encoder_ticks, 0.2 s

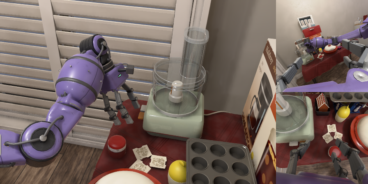R joints 103 40 -38 72 30 -115 -89, 785 -187 874, 26 -45 -86, -87 -49 -1, 82. L joints 42 49 50 136 -61 75 -20, 434 186 1098, 38 -92 -7, -92 -38 -9, 128. Torso joints 270. Camera 409 -773 1473, 46 66 -59, 83 -55 3
3224,2503,1620,2866,2394,737,1039,82,2521,2602,2613,3594,1351,2896,1819,128,270

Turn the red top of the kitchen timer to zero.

3255,2534,1567,2852,2487,737,1158,82,2519,2599,2612,3593,1350,2897,1816,128,271
